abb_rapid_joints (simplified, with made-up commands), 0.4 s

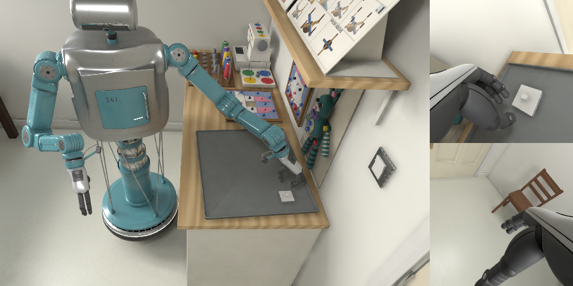R joints 12 26 -27 128 5 -88 36, 422 -185 46, 0 0 -100, 100 0 0, 96, tips 15 -12 123, 21 106 124, 4 106 125. L joints 38 41 -3 67 14 -72 39, 552 586 64, 0 0 -100, -64 -77 0, 27, tips 15 -25 124, 24 -68 125, 6 -68 125. Torso joints 312. Base. Camera 1211 4 986, -69 26 -67, 30 95 6
T_ROB_R: MoveAbsJ [11.9,25.6,-26.5,127.7,5.1,-87.8,35.6], v10, fine, tool0;
T_ROB_R: g_MoveTo 96.0;
T_ROB_R: Set_thumb [15.0,-12.0,123.1];
T_ROB_R: Set_index [21.2,105.6,124.3];
T_ROB_R: Set_middle [4.0,106.3,125.3];
T_ROB_L: MoveAbsJ [38.2,40.8,-3.0,66.6,14.2,-71.6,38.5], v10, fine, tool0;
T_ROB_L: g_MoveTo 27.4;
T_ROB_L: Set_thumb [15.0,-25.5,124.1];
T_ROB_L: Set_index [24.3,-67.9,125.2];
T_ROB_L: Set_middle [6.0,-67.8,125.1];
Set_torso [312.0];
Set_base [0.0,0.0,0.0];

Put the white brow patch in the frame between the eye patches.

T_ROB_R: MoveAbsJ [11.9,25.6,-26.5,127.7,5.3,-87.8,35.6], v10, fine, tool0;
T_ROB_L: MoveAbsJ [45.6,36.6,-6.4,54.8,10.9,-65.3,37.7], v150, fine, tool0;
T_ROB_L: g_MoveTo 27.6;
T_ROB_L: Set_thumb [14.6,-25.9,124.1];
T_ROB_L: Set_middle [5.9,-67.1,125.1];
Set_base [-0.2,0.0,0.0];
